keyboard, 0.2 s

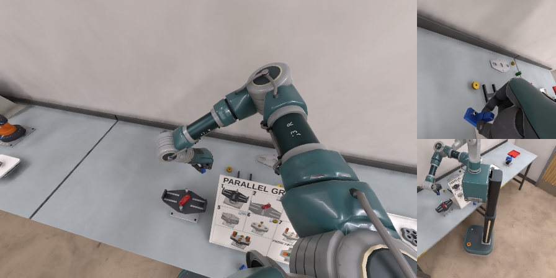R -24 572 328, 9 98 -15, 84 1 54, 1, tips 15 36 124, 16 60 125, 7 45 63, -10 42 56, -22 42 51. Base. Camera 1515, 0 76 65, 100 0 0

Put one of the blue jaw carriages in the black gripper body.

> a8 r11 s35 q14 x1
